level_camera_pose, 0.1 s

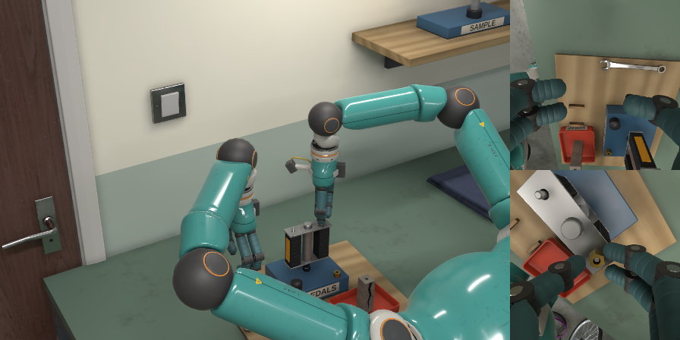R 137 900 1402, 0 100 -1, 17 1 99, 16, tips 0 -17 146, 12 16 147, -12 16 147. L -43 880 1201, -1 100 0, -44 0 90, 46, tips 0 32 129, 12 -31 131, -12 -31 131. Base. Camera 1962, -1 49 87, 100 1 0
R534725600500600499517501599016t500500500i500500500m500500500 L489720550499600500456500590046t500500500i500500500m500500500 B500500500

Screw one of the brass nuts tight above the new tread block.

R535725600500600499464501593017t500500499i500501500 Lt500500501
